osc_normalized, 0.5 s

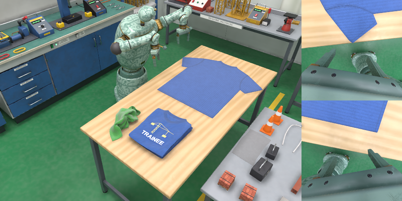R 524 -224 960, 12 3 -99, 41 -91 2, 96. L 482 197 958, 11 -2 -99, -34 -94 -2, 95. Base. Camera 1625 -1569 2033, -50 58 -65, 76 65 -1

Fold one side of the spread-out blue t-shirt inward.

[0.207, -0.111, -0.064, -0.043, 0.035, 0.522, -0.59, 0.056, -0.020, -0.072, 0.027, 0.041, -0.424, -0.57, 0.000, 0.000, 0.000]
